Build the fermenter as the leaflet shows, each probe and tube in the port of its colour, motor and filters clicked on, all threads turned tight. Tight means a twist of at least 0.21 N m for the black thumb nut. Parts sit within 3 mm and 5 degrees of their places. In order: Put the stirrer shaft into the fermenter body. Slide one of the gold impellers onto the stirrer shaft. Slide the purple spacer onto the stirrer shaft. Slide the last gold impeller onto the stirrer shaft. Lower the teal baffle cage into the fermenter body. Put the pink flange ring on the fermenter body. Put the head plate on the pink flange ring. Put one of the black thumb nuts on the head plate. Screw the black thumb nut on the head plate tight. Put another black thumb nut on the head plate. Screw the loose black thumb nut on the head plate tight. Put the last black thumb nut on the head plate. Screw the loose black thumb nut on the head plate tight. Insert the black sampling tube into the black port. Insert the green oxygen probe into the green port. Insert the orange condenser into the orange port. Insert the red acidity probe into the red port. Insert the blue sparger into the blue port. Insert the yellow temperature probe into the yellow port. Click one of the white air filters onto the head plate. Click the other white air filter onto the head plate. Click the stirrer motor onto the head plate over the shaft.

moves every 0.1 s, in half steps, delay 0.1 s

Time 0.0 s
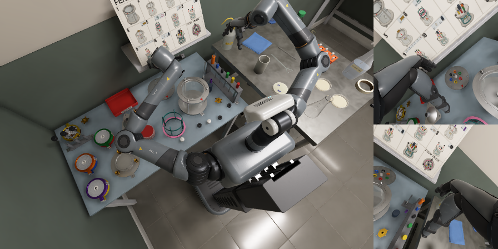C567 R559659438500600499450501586096t517487622i529606624m506607625r482607621e645652392 L468671401500600501551501414096t517513622i529394623m506393625r482393621e442664306

hold
R511508507489508509500t500506502i499494501m500494500r501494500
R530524519474522523500t500511502i499489501m500488500r501488500
R544534527462534534500t500511501i499489501m500488500r501488500
R548534530459538541500t500511500i499488500m500488500r501489500
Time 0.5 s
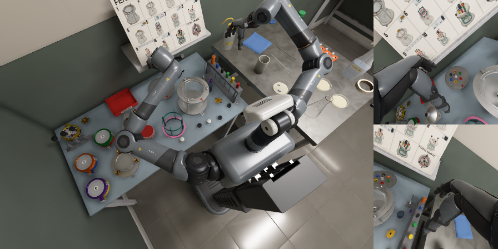C567 R563662441488598487459507591087t517495624i528597625m506599625r483598621e648653390 L467671401500600501551501414096t517513622i529394623m506393625r482393621e442664306

R543530525458540543500t500510500i499489500m500488500r501489500
R534524522458540543500t500501500i500499500m500499500r501494500
R523516519458540543500t500516500i499492500m500495500r500495500
R515512517459540545500t500503500i500498500
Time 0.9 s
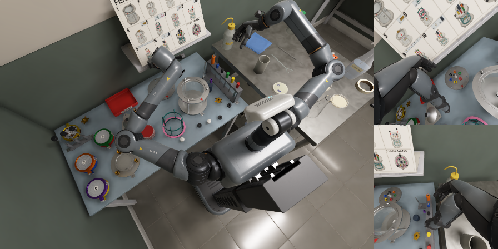C567 R570667445456584469480525595067t517504624i527587625m506588625r484588621e658654381 L468671401500600501551501414096t517513622i529394623m506393625r482393621e442664306

R506506518461538549500t500503500r500498500
R495498515461536549500t500508499i500494499m500495499
R483490515461536549500t500499500i500501500m500499500
R473482514462534550500i500501500
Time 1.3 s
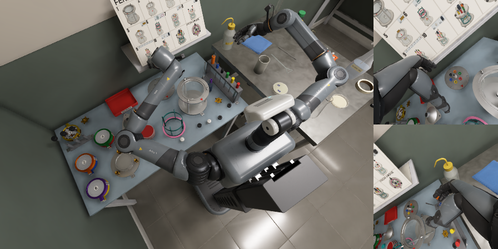C567 R569666449417546467495551586054t517512624i527582624m506584624r484586621e663658376 L468671401500600501551501414096t517513622i529394623m506393625r482393621e442664306

R465478512462532550500t500495500
R462474511461532551500
R462472511461532551500
R463468513461532551500
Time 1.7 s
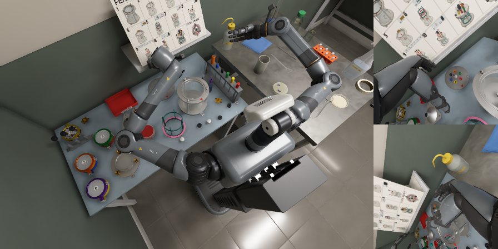C567 R562661452402508481492570571059t517509624i527585625m506585625r484586621e663668376 L468671401500600501551501414096t517513622i529394623m506393625r482393621e442664306

R465468512458530551500
R468470510457528549500
R473470509455528550500
R475472508455528550500
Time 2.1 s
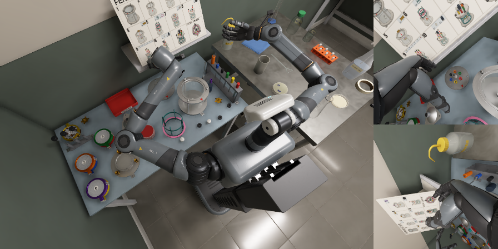C567 R554651456407464512474584548060t517509624i527585625m506585625r484586621e663673376 L468671401500600501551501414096t517513622i529394623m506393625r482393621e442664306

R478474506453528549500
R482476506452526548500
R486478504450526546500
R489482502450526546500
